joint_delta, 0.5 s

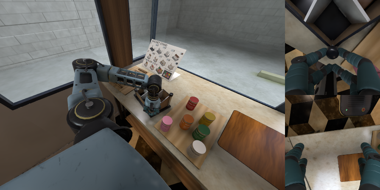R joints 9 122 16 116 -50 96 121, 341 -330 333, 0 0 -100, 0 100 0, 112, tips 19 -66 131, 19 66 131, -19 66 131, -19 -66 131. L joints 82 88 -94 133 -99 81 -4, 340 316 69, 1 1 -100, 66 -76 0, 15, tips 19 16 130, 19 -16 130, -19 -6 127, -19 5 127. Torso joints 619. Base. Head 55 45. Camera 96 65 562, 41 58 -71, 82 -57 0

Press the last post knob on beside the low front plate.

R504499499501500502500500 L506504510503518512495485t500479490i500533481m500520488r500480487 B500500500
